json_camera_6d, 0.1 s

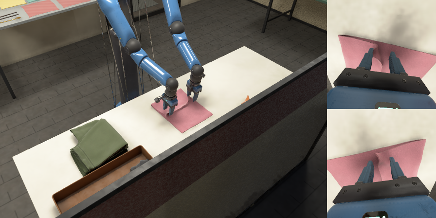R 29 8 1728, -8 65 76, -62 -62 47, 46. L 186 -80 1820, -7 65 76, 62 62 -48, 46. Base. Camera 1246, 0 -72 -69
{"right": {"position": [0.029, 0.008, 1.728], "rotation": [-0.781, 0.433, -0.450, -0.620, -0.625, 0.474], "gripper": 0.046}, "left": {"position": [0.186, -0.080, 1.820], "rotation": [0.780, -0.437, 0.448, 0.622, 0.620, -0.479], "gripper": 0.046}, "base": [0.000, 0.000, 0.000]}

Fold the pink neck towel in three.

{"right": {"position": [0.031, -0.010, 1.706], "rotation": [-0.780, 0.433, -0.452, -0.625, -0.576, 0.527], "gripper": 0.046}, "left": {"position": [0.189, -0.098, 1.798], "rotation": [0.780, -0.437, 0.447, 0.625, 0.578, -0.525], "gripper": 0.046}, "base": [0.000, 0.000, 0.000]}
